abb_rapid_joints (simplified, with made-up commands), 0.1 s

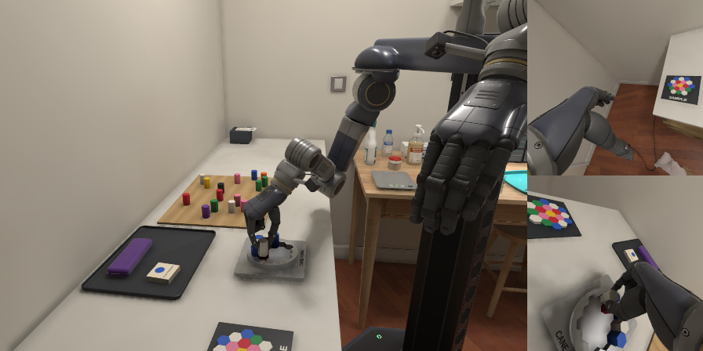R joints 41 24 -58 107 -1 -89 36, 496 -198 72, 0 0 -100, 96 -28 0, 9, tips 16 29 124, 16 61 126, 7 45 63, -10 43 56, -22 42 51. L joints 44 88 -52 89 62 -98 33, 559 240 353, 0 0 -100, -100 0 0, 96, tips 15 12 123, 21 -106 124, 4 -106 125, -13 -107 122, -28 -104 102. Torso joints 601. Base. Camera 957 401 522, -58 -74 -34, -79 62 -1
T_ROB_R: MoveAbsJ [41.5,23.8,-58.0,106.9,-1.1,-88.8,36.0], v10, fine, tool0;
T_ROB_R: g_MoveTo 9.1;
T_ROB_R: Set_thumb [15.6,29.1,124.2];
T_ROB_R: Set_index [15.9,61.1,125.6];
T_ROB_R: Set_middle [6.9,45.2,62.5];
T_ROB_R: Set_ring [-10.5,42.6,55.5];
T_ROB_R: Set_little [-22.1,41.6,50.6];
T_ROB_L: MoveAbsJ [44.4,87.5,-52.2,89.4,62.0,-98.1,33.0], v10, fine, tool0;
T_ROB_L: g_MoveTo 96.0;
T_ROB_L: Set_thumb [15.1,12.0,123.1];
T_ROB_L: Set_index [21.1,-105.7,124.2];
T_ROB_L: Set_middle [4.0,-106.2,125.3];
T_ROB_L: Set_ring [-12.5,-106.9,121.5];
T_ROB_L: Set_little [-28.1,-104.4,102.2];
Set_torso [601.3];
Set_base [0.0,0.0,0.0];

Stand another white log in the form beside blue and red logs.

T_ROB_R: MoveAbsJ [41.8,22.9,-58.3,106.4,-1.8,-87.8,35.8], v40, fine, tool0;
T_ROB_R: g_MoveTo 0.0;
T_ROB_R: Set_thumb [17.0,40.9,121.1];
T_ROB_R: Set_index [17.3,50.7,122.2];
T_ROB_R: Set_middle [6.9,45.3,62.6];
T_ROB_R: Set_ring [-10.7,42.8,55.2];
T_ROB_R: Set_little [-21.6,41.6,50.6];
Set_base [0.0,0.1,0.0];
